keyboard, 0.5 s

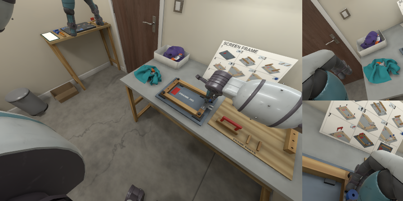R 378 538 432, -1 100 1, 84 0 54, 17, tips 22 39 153, 33 76 154, 9 76 154. L -270 156 527, 0 100 0, -46 0 -89, 119, tips 21 13 152, 30 -130 154, 6 -130 154. Base. Camera 601, 0 78 62, 100 0 0

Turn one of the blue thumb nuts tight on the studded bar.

R> w1 e16 z5 thumb 0 -8 1 index 1 5 1 middle 0 6 1
